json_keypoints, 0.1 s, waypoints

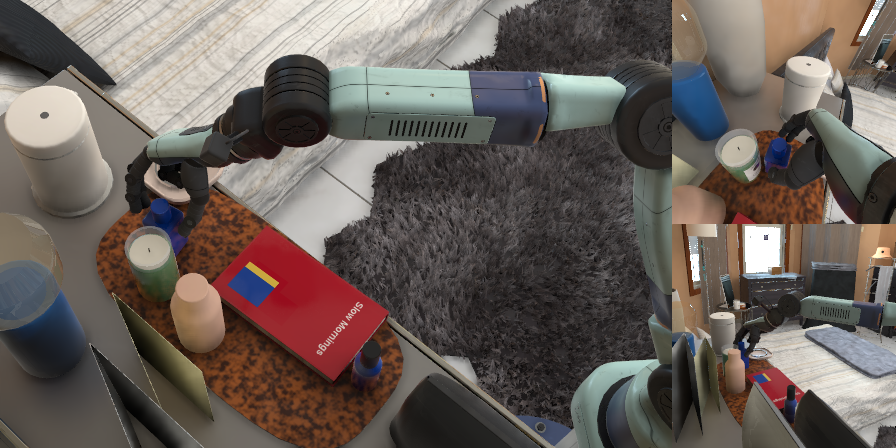R 694 -221 70, 29 41 -86, 81 -58 0, 49, tips 15 15 124, 24 79 125, 6 79 125, -10 40 66, -21 39 59. Camera 576 290 931, -9 -49 -87, -100 8 6
{"arm": {"points": [658.6, -269.8, 173.9, 665.7, -200.6, 70.2, 722.0, -241.1, 70.2], "thumb": [15.1, 14.5, 124.4], "index": [23.6, 78.8, 125.4], "middle": [6.0, 79.0, 125.5], "ring": [-10.0, 40.4, 65.8], "little": [-21.3, 39.2, 59.2]}}

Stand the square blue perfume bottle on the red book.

{"arm": {"points": [659.3, -268.7, 159.5, 667.7, -199.5, 56.0, 722.9, -240.5, 55.9], "thumb": [15.1, 16.0, 124.4], "index": [23.6, 78.1, 125.4], "middle": [6.0, 78.9, 125.4], "ring": [-10.1, 40.5, 65.8], "little": [-21.1, 39.2, 59.0]}}
